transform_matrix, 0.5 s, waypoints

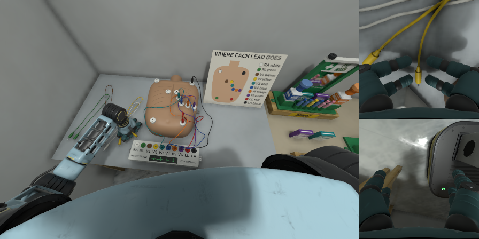R -52 -291 510, -5 0 -100, -6 100 0, 112, tips 19 -66 131, 19 66 131, -19 66 131, -19 -66 131. L 417 209 784, 1 0 -100, 69 -73 0, 20, tips 19 18 109, 19 -18 109, -19 -18 109, -19 18 109. Base. Head -9 62. Camera 114 -10 1439, 46 -8 -88, -16 -99 0
right matrix: -0.997 -0.055 -0.048 -0.052 -0.055 0.998 -0.001 -0.291 0.048 0.002 -0.999 0.510; gripper: 0.112; thumb: 0.019 -0.066 0.131; index: 0.019 0.066 0.131; middle: -0.019 0.066 0.131; ring: -0.019 -0.066 0.131
left matrix: 0.728 0.685 0.011 0.417 0.685 -0.728 0.005 0.209 0.011 0.004 -1.000 0.784; gripper: 0.020; thumb: 0.019 0.018 0.109; index: 0.019 -0.018 0.109; middle: -0.019 -0.018 0.109; ring: -0.019 0.018 0.109
base: 0.000 0.000 0.000
head: -0.164 1.082

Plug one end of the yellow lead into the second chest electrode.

right matrix: -0.997 -0.055 -0.048 -0.052 -0.055 0.998 -0.002 -0.291 0.048 0.001 -0.999 0.510
left matrix: 0.728 0.686 0.016 0.416 0.686 -0.728 0.007 0.209 0.016 0.005 -1.000 0.768; gripper: 0.019; thumb: 0.019 0.015 0.109; index: 0.019 -0.016 0.109; middle: -0.019 -0.016 0.109; ring: -0.019 0.016 0.109
head: -0.162 1.082
